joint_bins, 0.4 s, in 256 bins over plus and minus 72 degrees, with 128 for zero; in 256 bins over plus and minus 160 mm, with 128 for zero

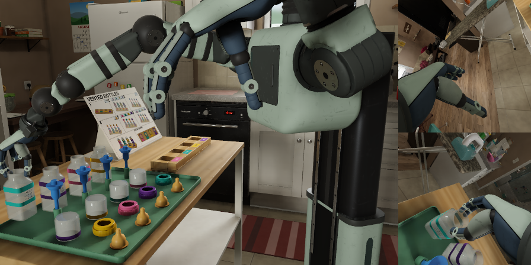R joints 108 -12 -10 56 7 -20 29, 705 -193 154, -1 -1 -100, 93 -37 0, 36, tips 13 14 104, 20 62 105, 5 62 105, -9 34 51. L joints 153 -8 -77 119 -69 -18 -22, 387 409 394, 0 0 -100, -100 0 0, 81, tips 13 10 103, 18 -89 104, 3 -90 105, -11 -90 102. Torso joints 792. Base. Camera 483 730 442, -26 -94 -23, -96 27 -1

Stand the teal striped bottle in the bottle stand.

152 128 126 146 120 122 127 67 128 129 129 128 128 128 128 128 128 128 129 127 128 128 128 128 128 128 129 255 128 128 128 128 128 128 128 128 128 128 128 128 127 128 128 128
